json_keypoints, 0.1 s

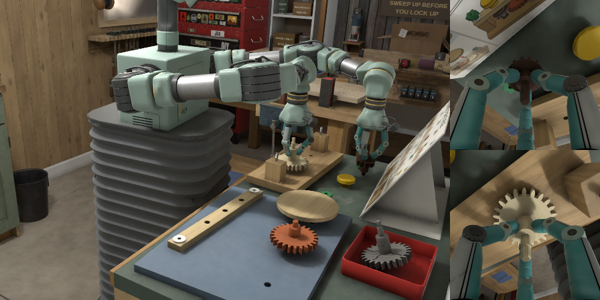R 429 47 90, 1 0 -100, -96 -29 -1, 19, tips 0 -17 145, 16 9 145, -14 9 145. L 633 174 74, 0 0 -100, -20 -98 0, 19, tips 0 18 145, 15 -8 145, -16 -8 145. Base. Camera 732 -1208 565, -36 86 -35, 92 40 4
{"right": {"points": [428.2, 47.6, 209.5, 447.5, 53.0, 89.6, 410.5, 41.7, 89.4], "thumb": [0.0, -17.1, 144.9], "index": [15.9, 9.1, 145.2], "middle": [-14.2, 8.6, 145.1]}, "left": {"points": [633.1, 174.4, 194.0, 629.2, 155.0, 74.0, 637.2, 193.5, 74.0], "thumb": [0.0, 17.8, 145.5], "index": [15.5, -7.9, 145.4], "middle": [-15.9, -8.1, 145.3]}, "base": [0.0, 0.0, 0.000]}

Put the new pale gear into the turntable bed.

{"right": {"points": [428.5, 48.1, 203.3, 447.4, 53.3, 83.4, 411.3, 42.4, 83.2], "thumb": [0.0, 9.9, 127.4], "index": [-17.3, -11.0, 117.7], "middle": [17.6, -10.6, 118.2]}, "left": {"points": [633.0, 174.3, 194.2, 630.7, 162.5, 74.2, 635.6, 185.8, 74.2], "thumb": [-2.0, -5.2, 132.5], "index": [-3.1, 4.0, 133.9], "middle": [8.3, 11.5, 126.3]}, "base": [-0.2, 0.1, 0.000]}
